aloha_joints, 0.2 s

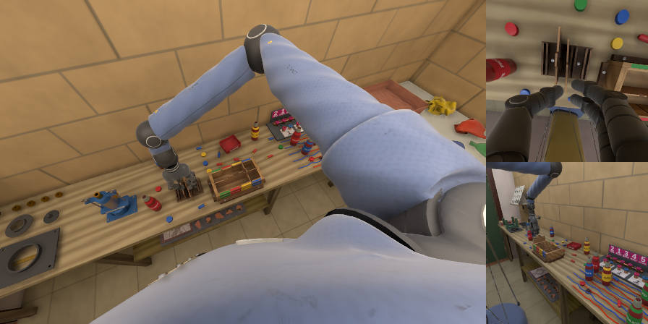R joints 87 2 -115 105 -67 -10 -89, 547 161 956, 0 0 -100, 19 -98 0, 12, tips 0 -18 176, 15 17 178, -15 17 178. Torso joints 927. Base. Head -15 57. Camera 126 -20 1729, 52 -14 -84, -26 -97 0
[1.516, 0.030, -2.000, 1.840, -1.173, -0.169, -1.546, 0.08, 0.000, -0.018, 0.176, 0.015, 0.017, 0.178, -0.015, 0.017, 0.178, 0.927, 0.000, 0.000, 0.000, -0.260, 0.994]

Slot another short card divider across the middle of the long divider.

[1.504, 0.028, -2.008, 1.831, -1.166, -0.179, -1.553, 0.08, 0.000, -0.018, 0.176, 0.015, 0.017, 0.178, -0.015, 0.016, 0.178, 0.927, 0.000, 0.000, 0.000, -0.259, 0.994]
